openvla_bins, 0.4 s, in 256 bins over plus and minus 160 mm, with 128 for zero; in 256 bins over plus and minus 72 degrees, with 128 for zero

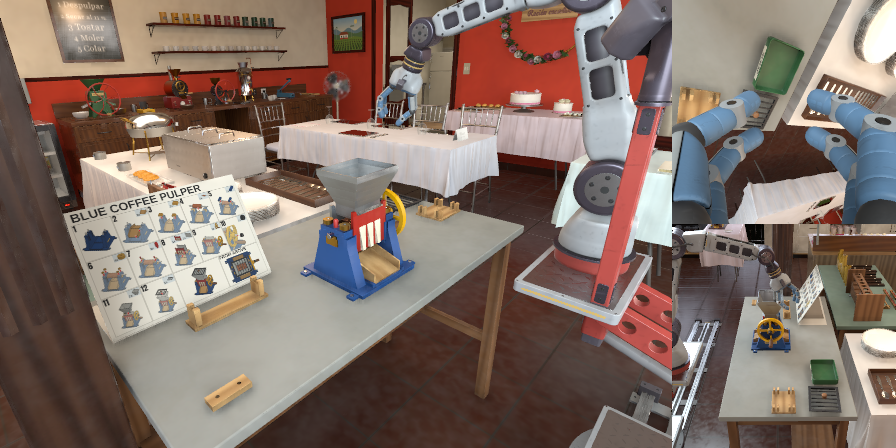R 176 -337 1220, -27 72 64, -88 -45 13, 38, tips 18 -27 147, 18 27 146, -18 27 147, -18 -27 147. Base. Camera 550, -3 -92 -38

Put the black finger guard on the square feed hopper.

143 117 208 126 121 113 77 128 128 128 128 128 128 128 128 128 128 128 128 128 128 128
